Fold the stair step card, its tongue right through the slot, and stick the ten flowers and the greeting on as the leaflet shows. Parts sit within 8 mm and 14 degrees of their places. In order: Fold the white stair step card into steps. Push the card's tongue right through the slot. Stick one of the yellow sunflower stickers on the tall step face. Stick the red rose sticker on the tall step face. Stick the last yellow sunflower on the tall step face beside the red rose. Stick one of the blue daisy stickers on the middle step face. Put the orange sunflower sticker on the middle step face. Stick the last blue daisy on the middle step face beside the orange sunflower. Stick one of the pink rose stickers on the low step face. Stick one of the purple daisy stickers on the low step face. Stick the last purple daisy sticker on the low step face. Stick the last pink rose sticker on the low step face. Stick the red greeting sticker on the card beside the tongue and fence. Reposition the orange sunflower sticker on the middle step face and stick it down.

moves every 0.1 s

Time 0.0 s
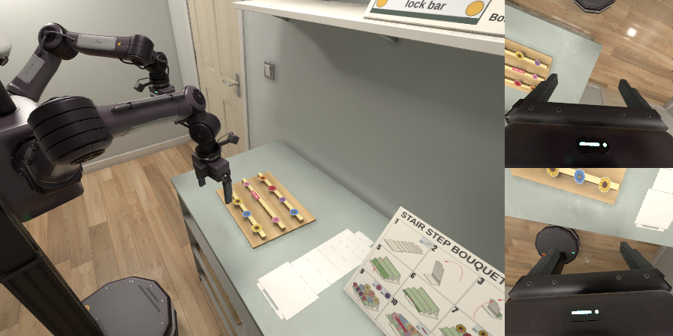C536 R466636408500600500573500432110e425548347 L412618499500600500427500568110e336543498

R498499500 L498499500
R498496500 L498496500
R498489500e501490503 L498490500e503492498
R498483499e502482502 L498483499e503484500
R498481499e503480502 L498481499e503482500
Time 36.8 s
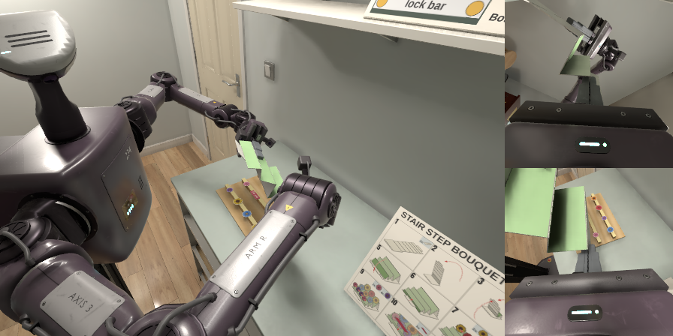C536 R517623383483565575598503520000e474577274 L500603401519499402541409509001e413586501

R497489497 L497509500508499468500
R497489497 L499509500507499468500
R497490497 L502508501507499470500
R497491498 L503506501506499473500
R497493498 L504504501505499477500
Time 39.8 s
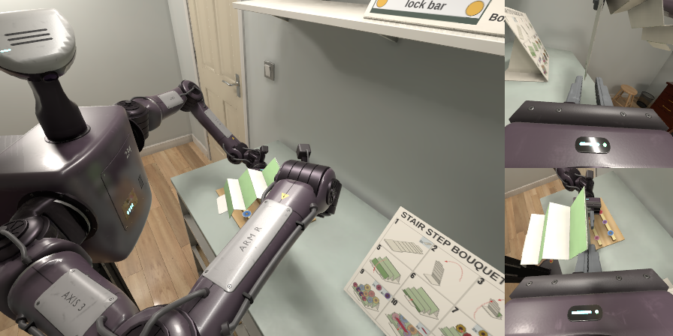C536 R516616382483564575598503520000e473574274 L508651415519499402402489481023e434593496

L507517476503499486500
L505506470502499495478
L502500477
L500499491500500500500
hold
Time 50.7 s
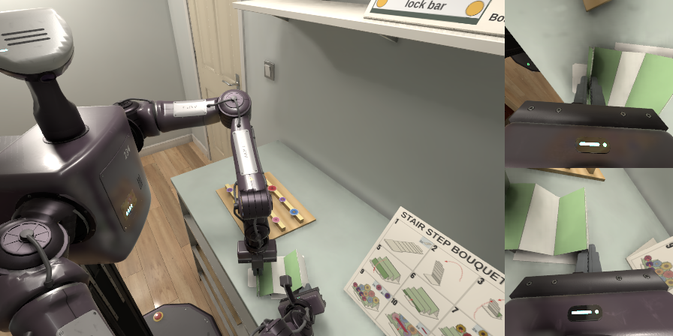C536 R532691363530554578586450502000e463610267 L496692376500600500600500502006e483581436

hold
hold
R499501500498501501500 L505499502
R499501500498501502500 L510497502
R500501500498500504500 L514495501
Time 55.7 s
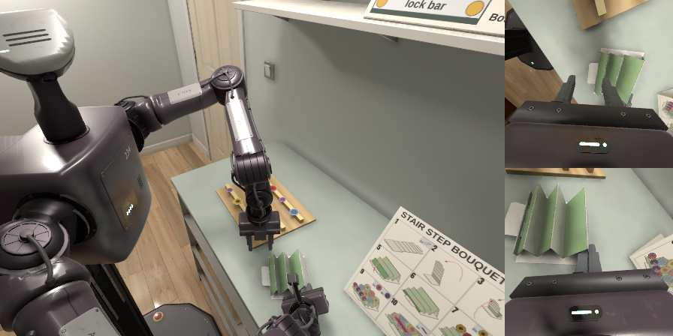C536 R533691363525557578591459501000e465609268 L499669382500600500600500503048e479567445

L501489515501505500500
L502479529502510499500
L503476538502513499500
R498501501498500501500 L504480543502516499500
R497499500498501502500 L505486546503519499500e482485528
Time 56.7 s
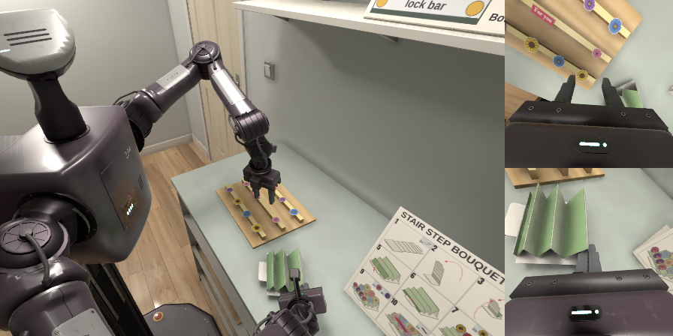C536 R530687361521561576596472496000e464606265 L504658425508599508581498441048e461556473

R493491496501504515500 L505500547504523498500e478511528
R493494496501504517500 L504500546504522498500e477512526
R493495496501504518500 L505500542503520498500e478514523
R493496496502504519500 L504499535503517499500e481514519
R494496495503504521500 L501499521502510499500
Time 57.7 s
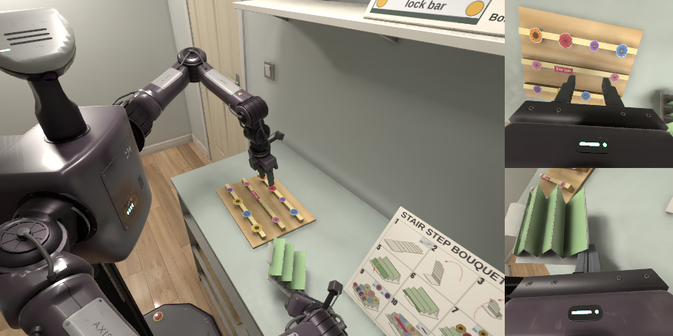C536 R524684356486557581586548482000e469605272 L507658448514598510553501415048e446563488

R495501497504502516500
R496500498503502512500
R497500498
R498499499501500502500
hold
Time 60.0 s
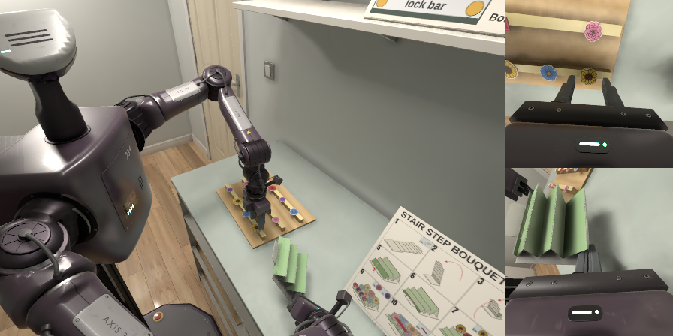C536 R523685355479550584577561483000e472607276 L497682418499600500547501412048e466574474

L499499500
hold
L499501501
L498509500
L497516500499501500500
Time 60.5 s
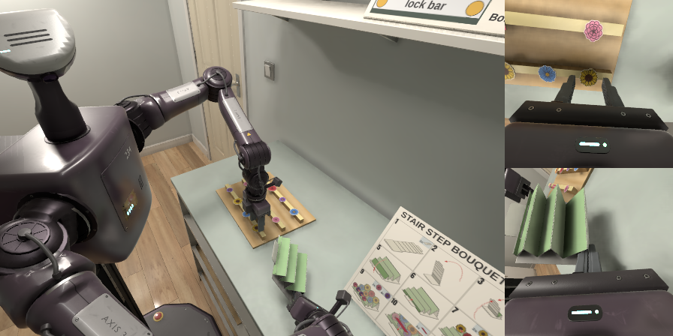C536 R523685355479550584577561483000e472607276 L496685418500600500546500411048e466575474

L497515500
L498510500500500499500
L499505500
hold
hold
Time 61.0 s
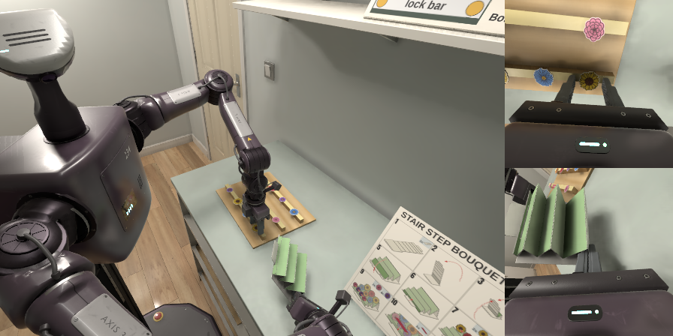C536 R523685355479550584577561483000e472607276 L496688418500600500546500411048e467578473

hold
L499501500
L499501500499500500488
hold
hold
hold
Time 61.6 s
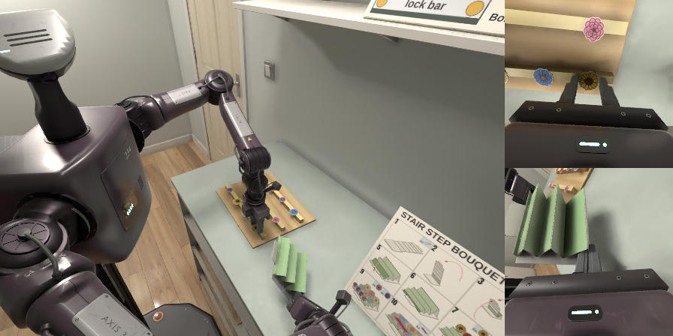C536 R523685355479550584577561483000e472607276 L496688418500600500546500411038e467578473

L500498500
L503485498500501500500
L509471496500504500500
L522472489499510500500
L535480483499515500500
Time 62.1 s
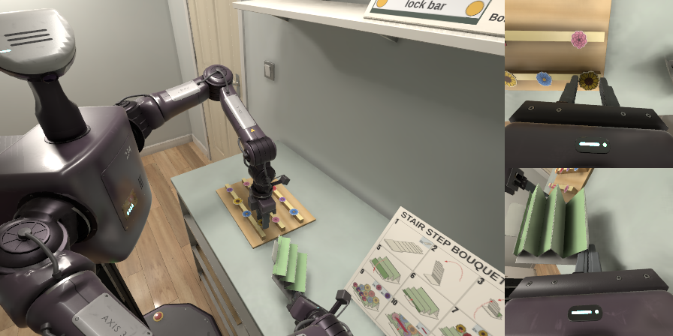C536 R523685356479551584577561483000e472607276 L504678415500600499536499407038e467574472

L543487480500517500500
L545490480500518500500
L544492480499518500500
L542492479499518499500
L538493474499518499500
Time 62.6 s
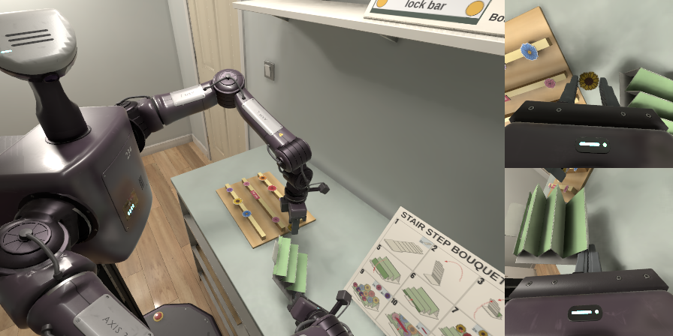C536 R523685355479550584577561483000e471607276 L528674404499600498503498400038e478572453

L532494468500518499500
L518498458500515499500
L502502452500512499500
L491504454499508499500
L488503463499505499500
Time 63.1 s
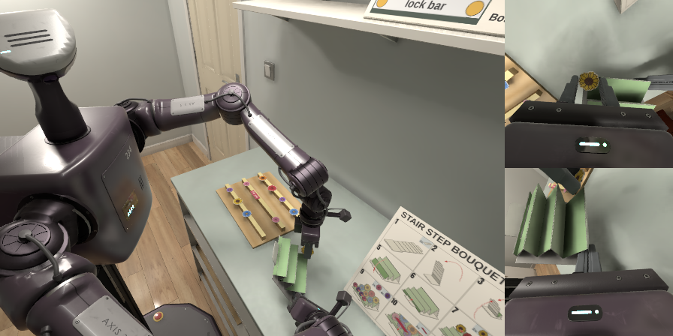C536 R523685355479550584577561483000e471607276 L534674380499600498479498402038e483574430

L491502480
hold
hold
hold
hold
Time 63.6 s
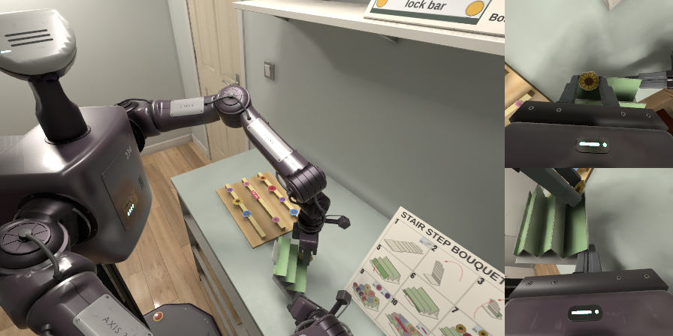C536 R523685355479550584577561483000e471607276 L532675377500600498478498402038e483575427

L498499500
hold
L498499501
hold
hold
L496504502501500500500
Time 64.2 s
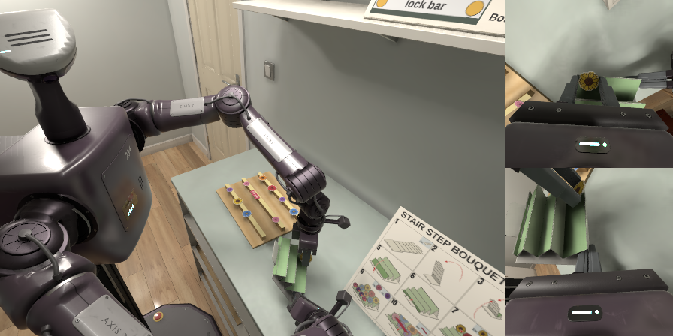C536 R523685355479550584577561483000e471607276 L532675376500600498478498402038e483575427

L494508503
L495507503
L499503502500500499506
L499501501
hold
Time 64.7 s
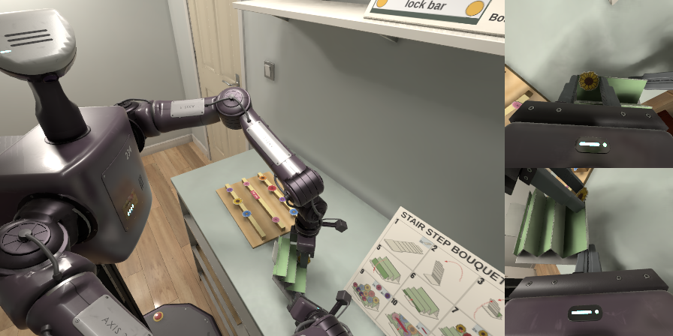C536 R523685355479551584577561482000e471607276 L531678377500600499478499402044e483576427

hold
L499499501
L499497503
L500496506e500497499
L502497514e500497503
L504499521e500500508
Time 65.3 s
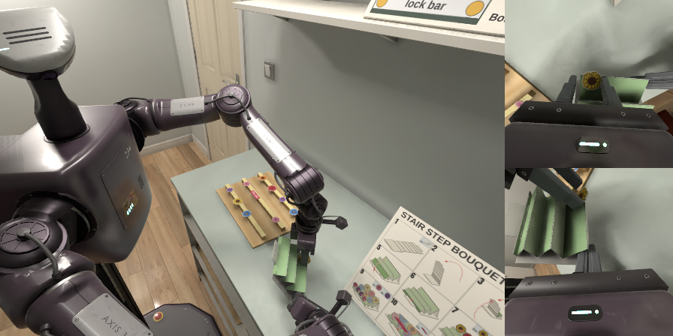C536 R523685355479550584577561483000e472607276 L532676379500600499478499402044e483574428

L503502517e500504504
L500504507e500503499
L498503501e500503495
L499499501500499500504e501504497
L500489508500498500500e500497502
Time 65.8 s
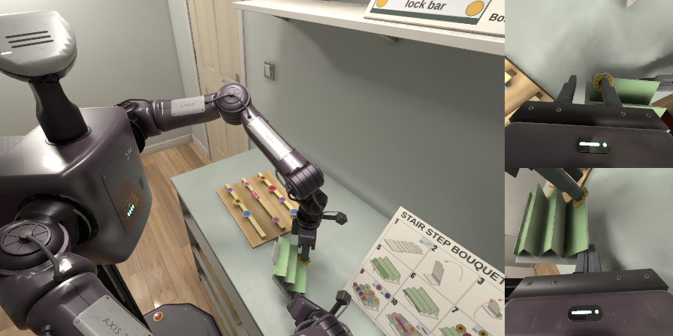C536 R523685355479551583577561482000e472607276 L533677383500600499479499402044e483575431

L503480519500496500500
L503483537500491500500
L501491552500487500500
L494499560500487500500
L487503561501487500500
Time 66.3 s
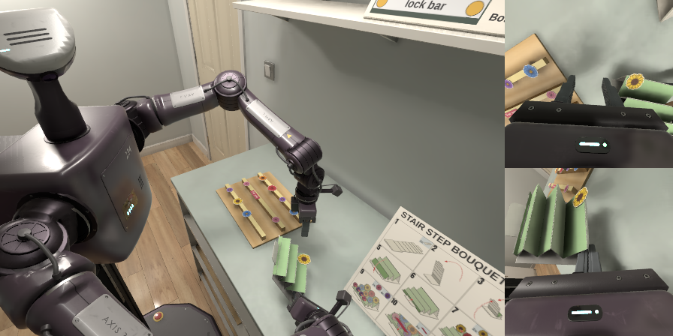C536 R523685355479550584577561483000e472607276 L534671405500600499496499400048e479570448

L482505560501487501500
L481505558500487501500
L481506558500487500500
L481506559501487500500e476509538
L482505559501487500500
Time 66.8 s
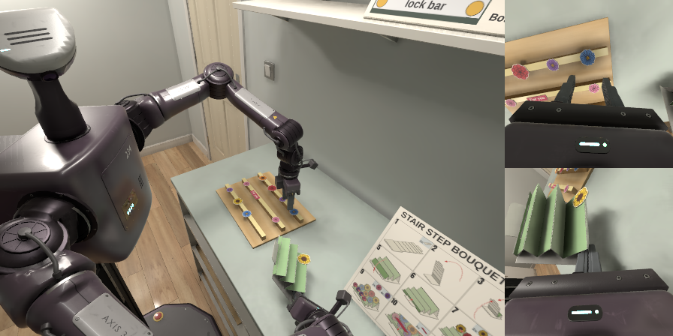C536 R523685355479550584577561483000e471607276 L524675438500600500521500402048e466572473

L482505558500488500500
L481505558500488500500
L482506556501488500500e476511522
L485510547501489501500e483513515
L488513534501492501500
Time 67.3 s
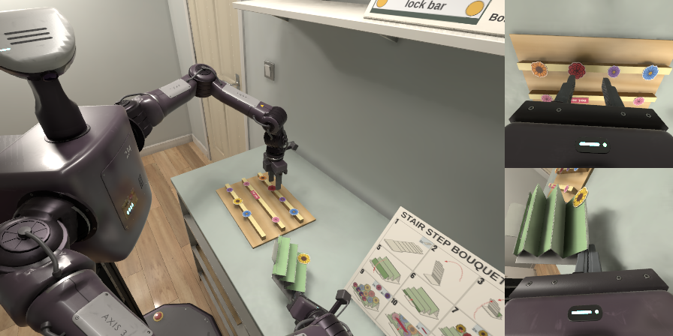C536 R523685356479551584577561482000e472607276 L514679468499600500543500410048e450577488

L494509518501496500500
hold
hold
L498498498
L498500499
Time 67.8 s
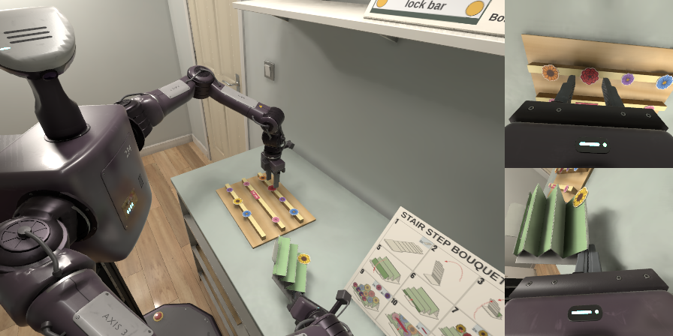C536 R523685356479551584577561483000e472607276 L513682473499600501546501411048e449578489

L498507498
L498514496499500499500
L498514497
L498510499
L499505499
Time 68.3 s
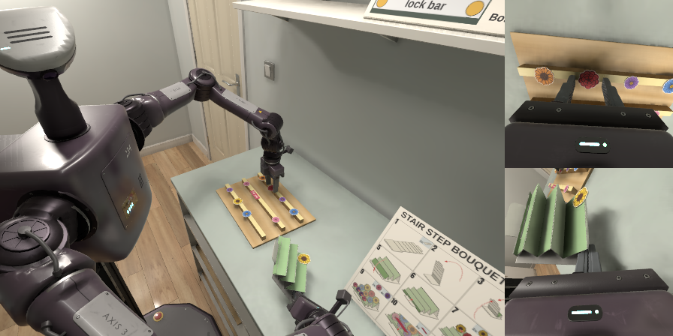C536 R523685356479551584577561482000e472607276 L513688472500600500546500411048e450581489

L499502499500500500488
hold
hold
hold
L499497499
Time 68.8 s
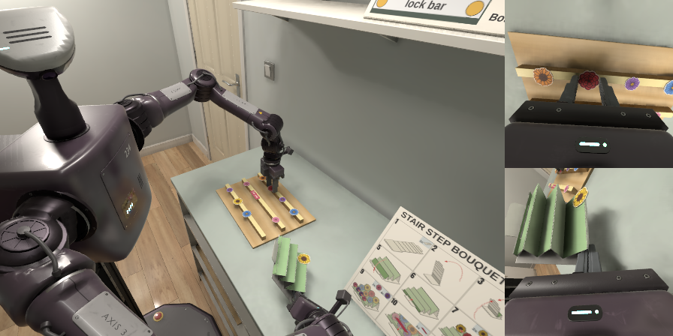C536 R523685356479551584577561482000e472607277 L513688472500600500546500411037e450581489

L500484495500501500500
L503470487500502500500
L509472467500507500500
L515482449500511500500e527492479
L518490439500513500500e534494471
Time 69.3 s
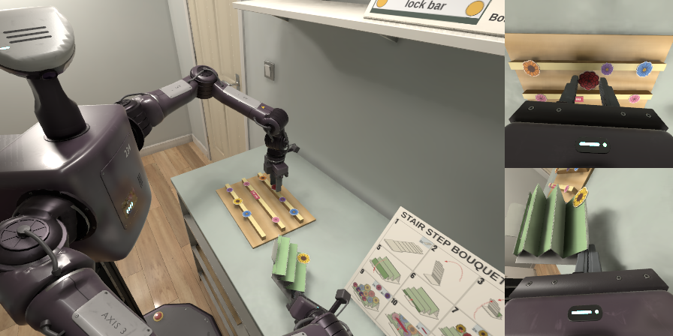C536 R523685356479551584577561482000e472607276 L517678459500600499537499407037e455577485

L519492437500514500500e536495465
L518493438500514500500e534498463
L518493439499513499500e532498459
L517494439499513499500
L518493439500514499500
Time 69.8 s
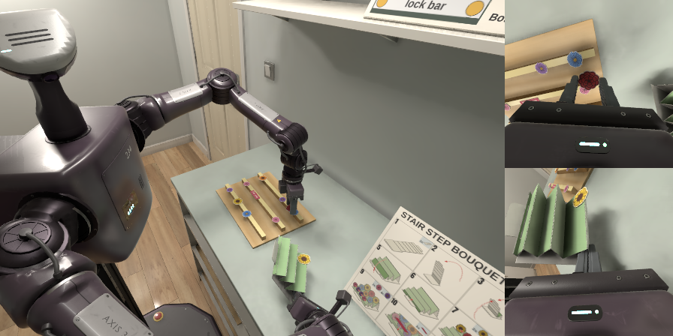C536 R523685355479550584577561483000e471607276 L528674425500600499512499401037e472575465

L518493438500514500500
L516494438499513500500
L510497438499512499500
L502499440500510499500
L494501443500508500500
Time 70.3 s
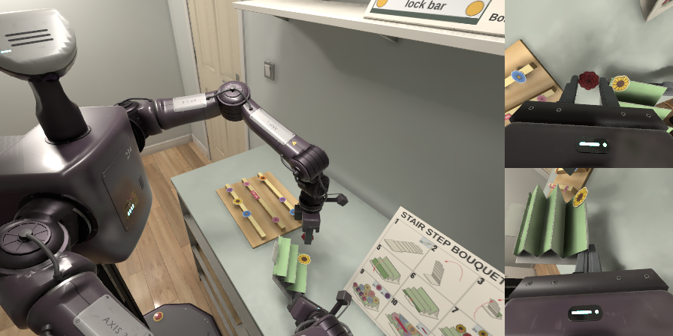C536 R523685355479550584577561483000e471607276 L536672390500600499488499401037e482576437

L487503445499507500500
L485504452499505499500
L486503461500504499500
L491502478
hold
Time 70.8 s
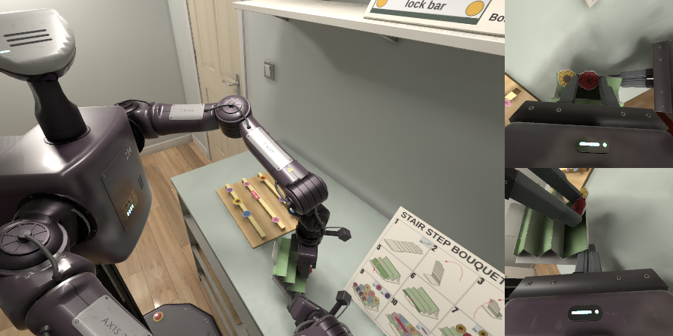C536 R523685355479550584577561483000e471607276 L530674366500600499479499402037e483579420

hold
hold
hold
hold
hold
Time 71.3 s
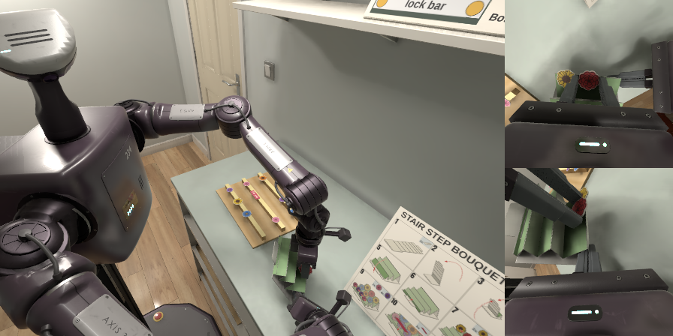C536 R523685355479550584577561483000e471607276 L530674366500600499479499402037e483579420

hold
hold
L496503503
L494506503500500501500
L495505502
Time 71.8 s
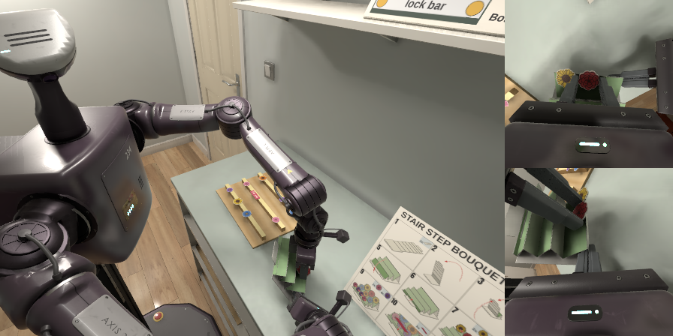C536 R523685355479550584577561483000e471607276 L529676367499600499479499402037e483580421

L497503501500500500507
hold
hold
hold
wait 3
L499498500
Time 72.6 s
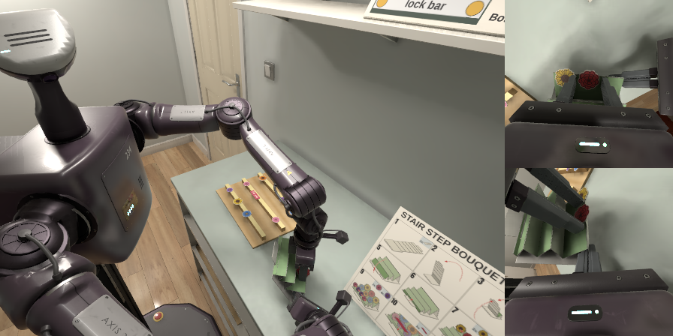C536 R523685355479550584577561483000e471607276 L529677367500600499479499402044e483581421

L498497497e498497490
L496497488e498498484
L496498481
L496502486
L498504496
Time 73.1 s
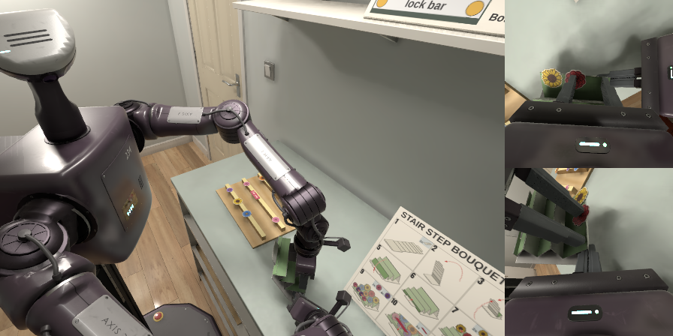C536 R523685355479550584577561483000e471607276 L528677360499600499479499402044e482580414

hold
L499499504500500500504
L500490509
L503481518500499500500
L508484536499498500500
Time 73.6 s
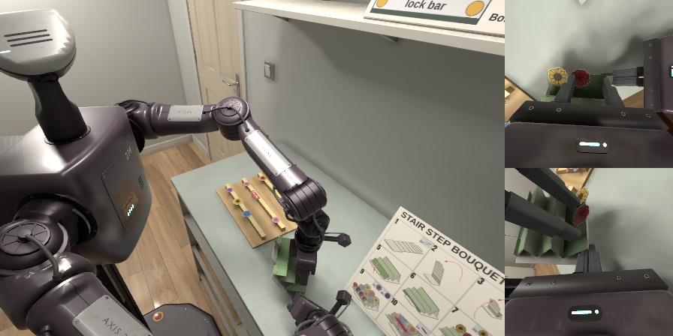C536 R523685355479550584577561483000e472607276 L529673364499600499480499402048e483578418

L512492553500496500500
L514497561500495500500
L511498561500495500500
L502498560500494500500
L491499559500492500500
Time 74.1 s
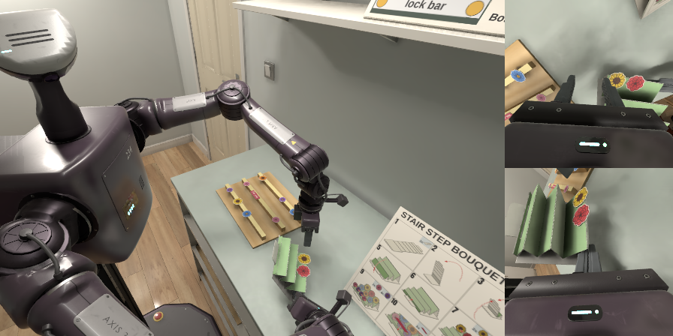C536 R523685355479550584577561483000e471607276 L535671395500600499489499401048e481575442

L477502554500490500500
L464505549500488500500
L457506544501488500500e476498548
L454506541501487500500
L453506539500487501500
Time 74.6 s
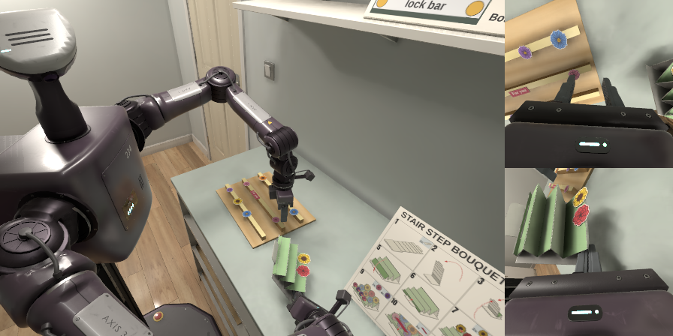C536 R523685356479550584577561483000e471607276 L516674422501600499511499401048e468574471

L453506540500487501500
L454506541500487500500
L454506541501487500500
L453506540501487501500
L455507538500488501500
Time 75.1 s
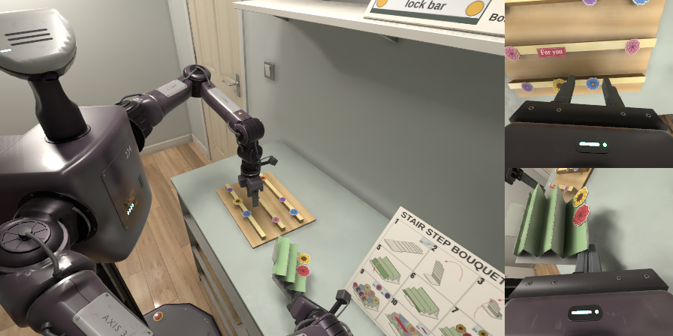C536 R523685356479550584577561483000e472607276 L490677444500600500536499407048e443578493

L462511532500490500500
L472514523501492500500
L485509512
L495502503
hold
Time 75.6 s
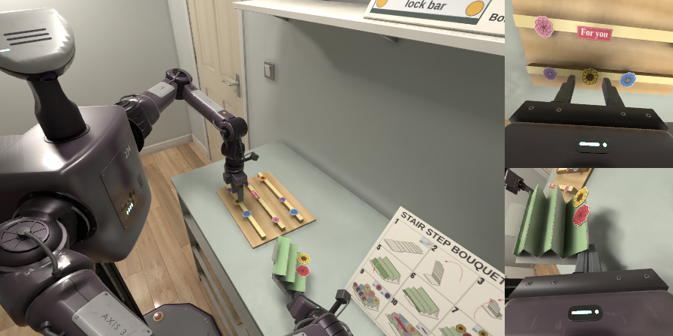C536 R523685356479551584577561482000e472607276 L478682455500600500546500411048e427583499

hold
hold
hold
L500499499
hold
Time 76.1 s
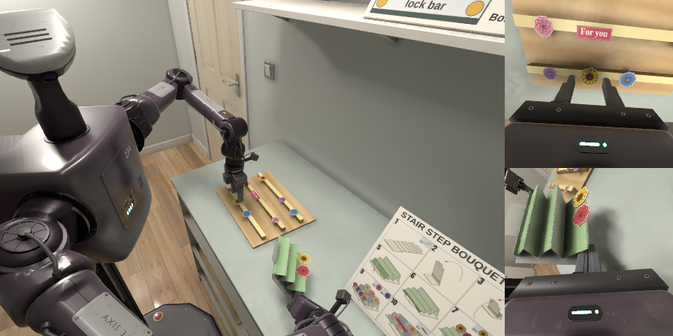C536 R523685356479551584577561482000e472607276 L478682454500600500546500411048e427583499

hold
hold
L497507498
L496514497500499500500
L498514498
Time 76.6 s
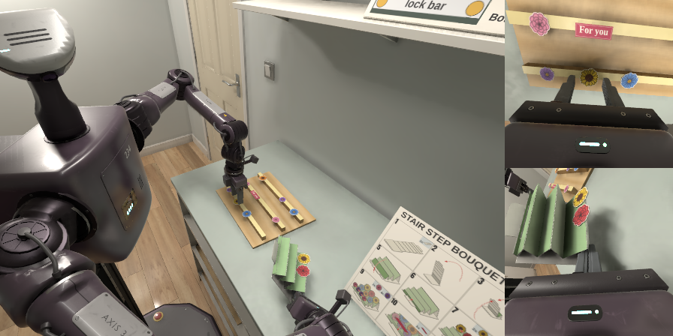C536 R523685356479551584577561482000e472607276 L477685454500600500547500411048e429583499

L499510500
L499505500
L498502499500500500488
hold
hold
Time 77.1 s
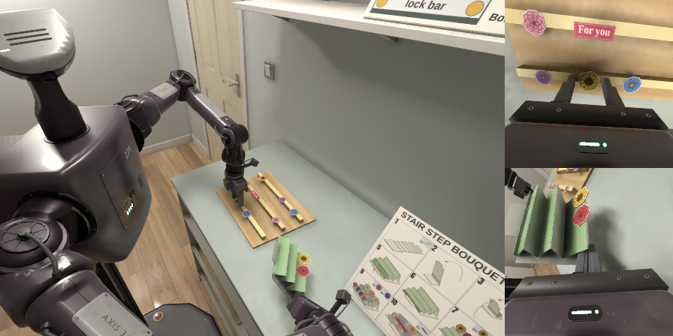C536 R523685356479551584577561482000e472607276 L478688454500600500547500412048e430584498

hold
hold
hold
L499498499499500500497
L502485496499501500500
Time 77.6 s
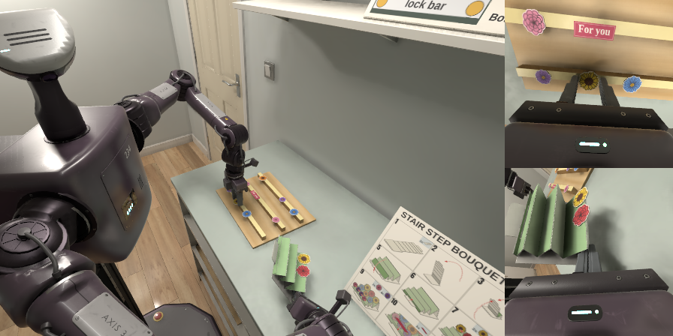C536 R523685356479551584577561482000e472607276 L477688454500600500547500412038e430584498

L508471491500503500500
L523473477500507500500
L536483462500510500500
L544489455500512500500
L545492454500513500500
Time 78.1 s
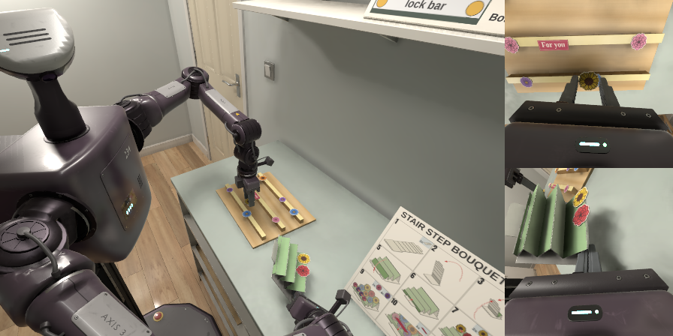C536 R523685356479551584577561482000e472607276 L493677439500600499533499406037e447579490

L544493455500513500500
L543493455500513500500e547495455
L542493455499513500500e542495451
L543493455499513499500e537495447
L544494455500513499500e532499445
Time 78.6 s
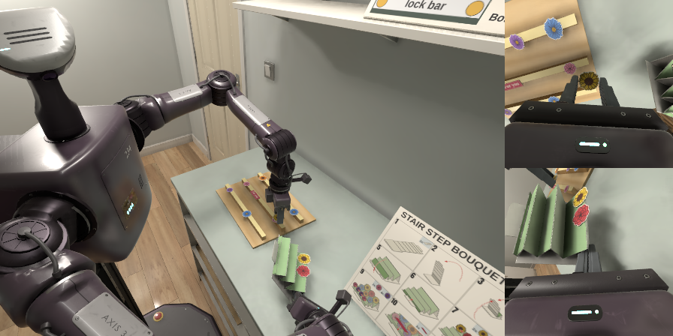C536 R523685355479550584577561483000e472607276 L518674414499600499509499400037e472576466

L543494454500513499500e528502440
L536495451499512499500e522504439
L526496448499511499500e516506437
L511498446500509499500e510506442
L498501445500507499500e505505450
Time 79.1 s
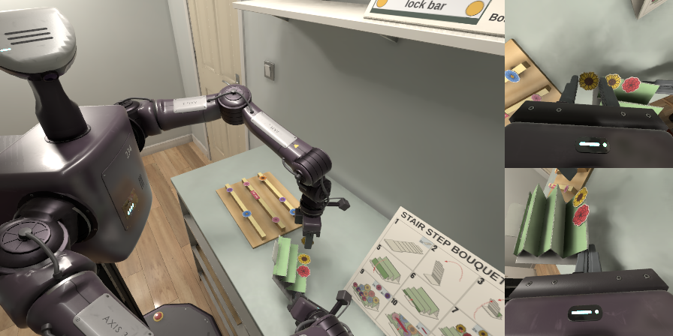C536 R523685355479550584577561483000e471607276 L535672386499600499487499401037e483578434

L488503446499505499500
L484503448499504500500
L484503453500503500500
L487502460500502499500
L492501477
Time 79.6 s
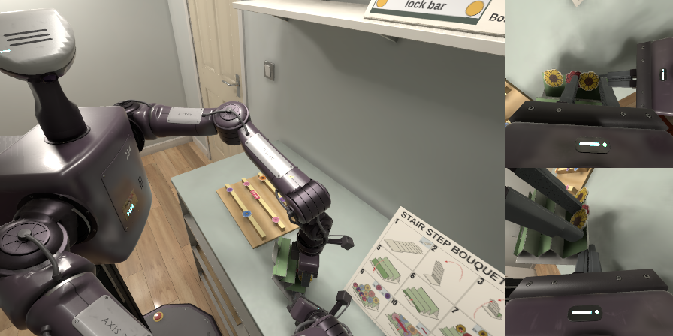C536 R523685355479550584577561483000e471607276 L529674358499600499480499402037e482581412

hold
hold
hold
hold
hold
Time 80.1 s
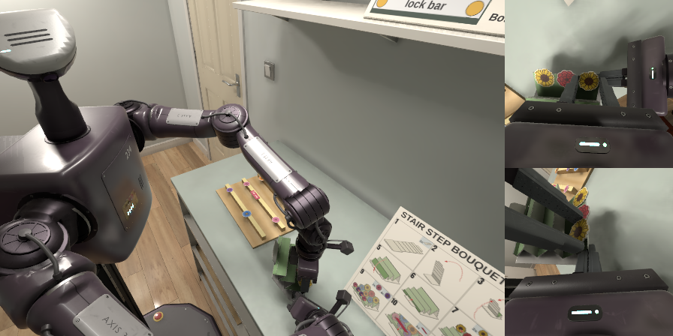C536 R523685356479550584577561483000e472607276 L529674356499600498480498402037e482581411

hold
L497500502
hold
hold
L499499502
